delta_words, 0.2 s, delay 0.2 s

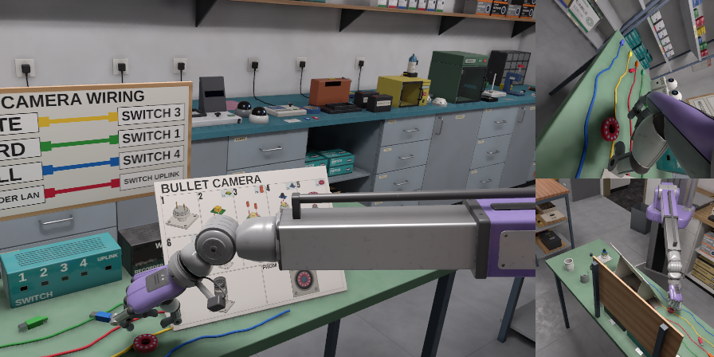R -173 571 734, -10 94 32, -95 1 -31, 24, tips 16 18 106, 16 78 105, 7 36 86, -8 31 78, -18 32 70. Base. Camera 604, 3 35 94, 100 -8 0

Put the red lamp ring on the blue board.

R left 2 down 2 near 1 tipaway 0 open 1t500500500i500500500m500500500r500500499l500500500 B500500500
